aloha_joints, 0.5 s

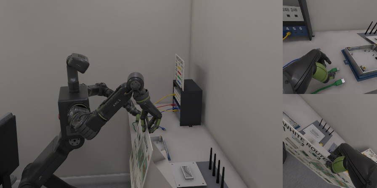R joints 159 77 -114 66 90 -115 -13, 321 -591 374, -27 1 -96, 96 0 -27, 0, tips 15 36 124, 21 49 125, 4 48 124, -12 46 121, -28 48 109. L joints 65 60 -82 122 46 -39 87, 456 101 53, -2 -62 -79, -100 3 1, 17, tips 15 -25 124, 15 -70 125, 7 -43 74, -10 -40 66, -22 -39 60. Torso joints 346. Base. Camera 71 -1679 905, 20 93 -32, 98 -21 -2
[1.130, 1.047, -1.431, 2.122, 0.810, -0.674, 1.512, 0.18, 0.015, -0.025, 0.124, 0.015, -0.070, 0.125, 0.007, -0.043, 0.074, -0.010, -0.040, 0.066, -0.022, -0.039, 0.060, 2.769, 1.341, -1.985, 1.145, 1.569, -2.005, -0.229, 0.00, 0.015, 0.036, 0.124, 0.021, 0.049, 0.125, 0.004, 0.048, 0.124, -0.012, 0.046, 0.121, -0.028, 0.048, 0.109, 0.346, 0.000, 0.000, 0.000]

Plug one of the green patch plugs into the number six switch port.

[1.047, 0.999, -1.417, 2.090, 0.683, -0.664, 1.583, 0.18, 0.015, -0.025, 0.124, 0.015, -0.070, 0.125, 0.007, -0.043, 0.074, -0.010, -0.040, 0.066, -0.021, -0.039, 0.060, 2.769, 1.338, -1.985, 1.143, 1.569, -2.006, -0.229, 0.00, 0.010, 0.062, 0.112, 0.019, 0.032, 0.117, 0.005, 0.044, 0.122, -0.011, 0.041, 0.118, -0.028, 0.048, 0.109, 0.346, 0.000, 0.000, 0.000]
